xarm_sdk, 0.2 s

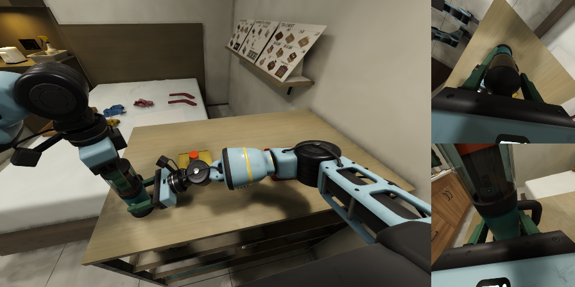R 450 171 58, -1 96 -27, 100 1 -1, 61. L 451 167 172, 0 0 -100, 90 44 0, 72. Base. Camera 192 -18 467, 72 -16 -67, -22 -98 0
right.set_servo_cartesian([449.6, 171.3, 57.9, -178.9, -74.3, 89.4])
right.set_gripper_position(468)
left.set_servo_cartesian([451.0, 167.3, 172.3, -179.9, -0.1, 115.9])
left.set_gripper_position(559)
base.move(0.0, 0.0, 0.0)

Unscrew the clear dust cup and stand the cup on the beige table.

right.set_servo_cartesian([449.6, 170.9, 58.2, -178.3, -74.2, 88.8])
right.set_gripper_position(364)
left.set_servo_cartesian([450.7, 167.2, 172.1, -179.9, -0.1, 115.8])
left.set_gripper_position(375)
base.move(-0.2, 0.0, 0.0)
